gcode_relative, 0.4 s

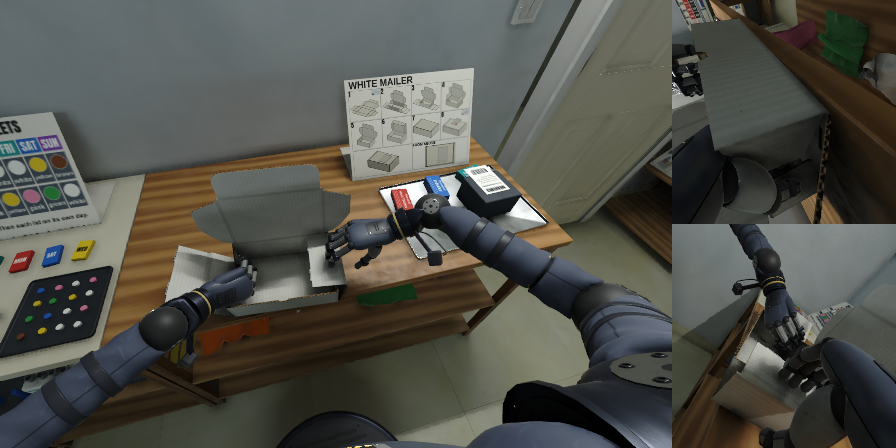R 460 -126 76, 4 43 -90, 8 90 43, 53, tips 15 12 124, 21 81 125, 4 79 125, -13 82 122, -27 83 110. L 522 120 38, 89 0 -45, 7 99 13, 0, tips 17 -38 125, 22 -52 126, 4 -52 123, -12 -47 121, -28 -51 109. Base. Head -14 50. Camera 123 -19 636, 62 -16 -77, -24 -97 0

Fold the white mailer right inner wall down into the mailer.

T1 G91 G1 X0.5 Y-1.3 Z-8.1 A-0.6 B0.0 C0.0 S50.8
T1 M100 (middle) -0.2 1.7 0.3
T2 G91 G1 X1.0 Y0.3 Z3.7 A0.0 B0.7 C0.1 S0.0
